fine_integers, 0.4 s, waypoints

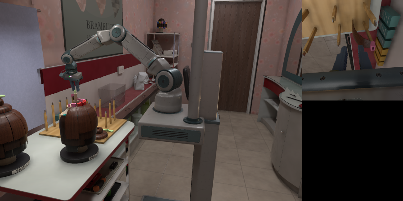R 692 -163 1022, 4 -31 -95, 100 -6 6, 22. Base. Camera -76 1142 1355, 19 -94 -27, -98 -20 2
69168,-16348,102234,20946,19598,-2717,2157,0,0,0

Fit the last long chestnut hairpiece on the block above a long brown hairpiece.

75245,-20731,99999,20688,19313,-2786,2157,0,0,-4
